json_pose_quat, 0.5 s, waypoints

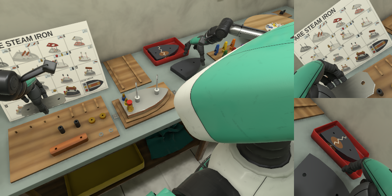R 554 -427 60, 0 -1 -100, 100 -1 0, 96, tips 15 -12 123, 23 102 126, 6 106 126, -10 40 66, -22 39 60. L 580 250 201, -2 -9 -100, -98 20 0, 47, tips 15 -16 124, 22 -78 126, 4 -78 125, -13 -79 122, -28 -75 109. Base. Camera 73 240 655, 53 -40 -75, -63 -78 -2
{"right": {"position": [0.554, -0.427, 0.060], "rotation": [0.003, 0.709, 0.705, -0.003], "gripper": 0.096, "thumb": [0.015, -0.012, 0.123], "index": [0.023, 0.102, 0.126], "middle": [0.006, 0.106, 0.126], "ring": [-0.010, 0.040, 0.066], "little": [-0.022, 0.039, 0.060]}, "left": {"position": [0.580, 0.250, 0.201], "rotation": [0.035, 0.633, -0.773, 0.027], "gripper": 0.047, "thumb": [0.015, -0.016, 0.124], "index": [0.022, -0.078, 0.126], "middle": [0.004, -0.078, 0.125], "ring": [-0.013, -0.079, 0.122], "little": [-0.028, -0.075, 0.109]}, "base": [0.000, 0.000, 0.000]}

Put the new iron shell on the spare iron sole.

{"right": {"position": [0.556, -0.427, 0.028], "rotation": [0.003, 0.706, 0.708, -0.003], "index": [0.024, 0.105, 0.125], "little": [-0.021, 0.039, 0.060]}, "left": {"gripper": 0.032, "thumb": [0.015, -0.034, 0.121], "index": [0.021, -0.068, 0.125], "middle": [0.004, -0.074, 0.124], "ring": [-0.013, -0.076, 0.121]}}
